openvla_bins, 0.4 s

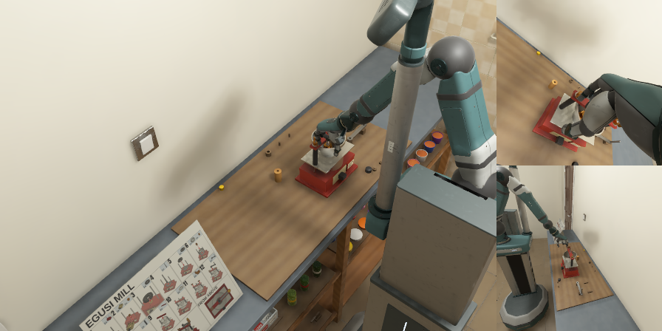R 263 -62 1625, 8 70 71, -65 -50 57, 40, tips 16 8 124, 14 82 125, 6 43 74. Base. Camera 1378, -8 -70 -71

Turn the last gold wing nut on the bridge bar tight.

117 126 131 128 126 126 105 128 128 128 129 130 129 128 128 128 128 128 128
